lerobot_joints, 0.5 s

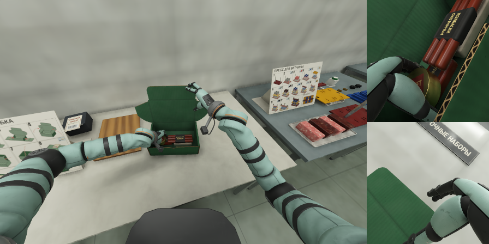R joints 31 21 -21 119 28 -49 30, 533 -36 1097, 67 44 -59, 49 33 80, 81, tips 13 -10 103, 18 87 105, 3 89 105. L joints 51 46 -69 99 44 -61 74, 502 122 813, 2 0 -100, -94 34 -2, 81, tips 12 10 103, 18 -89 104, 3 -89 105. Torso joints 283. Base. Head 0 43. Camera 118 0 1410, 67 0 -74, 0 -100 0
{"right_j1.pos": 31.3, "right_j2.pos": 20.6, "right_j3.pos": -21.3, "right_j4.pos": 119.5, "right_j5.pos": 28.0, "right_j6.pos": -48.9, "right_j7.pos": 30.0, "right_grip.pos": 100, "right_thumb_x.pos": 12.8, "right_thumb_y.pos": -9.7, "right_thumb_z.pos": 103.4, "right_index_x.pos": 18.0, "right_index_y.pos": 87.3, "right_index_z.pos": 104.9, "right_middle_x.pos": 3.2, "right_middle_y.pos": 88.6, "right_middle_z.pos": 105.3, "left_j1.pos": 51.3, "left_j2.pos": 45.7, "left_j3.pos": -69.2, "left_j4.pos": 98.9, "left_j5.pos": 44.3, "left_j6.pos": -61.2, "left_j7.pos": 74.1, "left_grip.pos": 100, "left_thumb_x.pos": 12.2, "left_thumb_y.pos": 10.3, "left_thumb_z.pos": 103.3, "left_index_x.pos": 17.6, "left_index_y.pos": -89.5, "left_index_z.pos": 104.1, "left_middle_x.pos": 2.9, "left_middle_y.pos": -89.0, "left_middle_z.pos": 104.9, "t1.pos": 282.8, "forward.pos": 0.0, "left.pos": 0.0, "turn_left.pos": 0.0, "pan.pos": -0.1, "tilt.pos": 42.9}

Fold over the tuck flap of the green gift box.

{"right_j1.pos": 40.1, "right_j2.pos": 12.0, "right_j3.pos": -22.5, "right_j4.pos": 99.1, "right_j5.pos": 17.8, "right_j6.pos": -34.8, "right_j7.pos": 26.0, "right_grip.pos": 100, "right_thumb_x.pos": 12.8, "right_thumb_y.pos": -10.7, "right_thumb_z.pos": 103.4, "right_index_x.pos": 18.0, "right_index_y.pos": 88.3, "right_index_z.pos": 104.5, "right_middle_x.pos": 3.2, "right_middle_y.pos": 90.2, "right_middle_z.pos": 105.5, "left_j1.pos": 51.4, "left_j2.pos": 45.5, "left_j3.pos": -69.4, "left_j4.pos": 98.1, "left_j5.pos": 44.7, "left_j6.pos": -60.5, "left_j7.pos": 73.5, "left_grip.pos": 100, "left_thumb_x.pos": 12.3, "left_thumb_y.pos": 10.1, "left_thumb_z.pos": 103.4, "left_index_x.pos": 17.5, "left_index_y.pos": -89.4, "left_index_z.pos": 104.2, "left_middle_x.pos": 3.6, "left_middle_y.pos": -90.5, "left_middle_z.pos": 105.6, "t1.pos": 282.5, "forward.pos": 0.1, "left.pos": 0.2, "turn_left.pos": 0.0, "pan.pos": -0.2, "tilt.pos": 42.9}
